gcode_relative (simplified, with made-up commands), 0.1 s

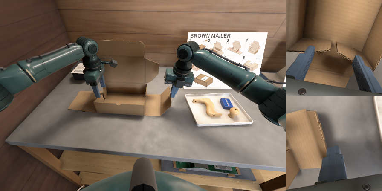R 543 -137 79, 2 10 -100, -9 -99 -10, 0. L 572 205 83, 0 -1 -100, -100 7 0, 66. Base. Head 0 43. Camera 111 -1 476, 73 0 -68, 0 -100 0

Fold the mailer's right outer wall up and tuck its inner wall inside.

T1 G91 G1 X-0.6 Y-14.0 Z-8.8 A-0.7 B-0.1 C0.4 S0.4
T2 G91 G1 X0.0 Y0.0 Z0.0 A0.0 B0.0 C0.0 S66.2
